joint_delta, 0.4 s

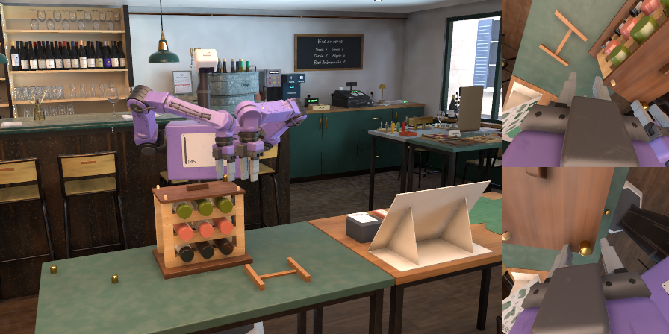R joints 135 2 69 96 111 85 -76, 372 87 1083, 0 0 -100, -78 -62 -1, 56. L joints 124 27 64 72 -23 -112 29, 579 170 1131, 0 0 -100, -70 -71 0, 34. Torso joints 761. Base. Camera 2091 110 1507, -97 4 -22, 5 100 -2

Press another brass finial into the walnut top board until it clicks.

R511510503495501520481500 L500501500501500500500500 B500500500
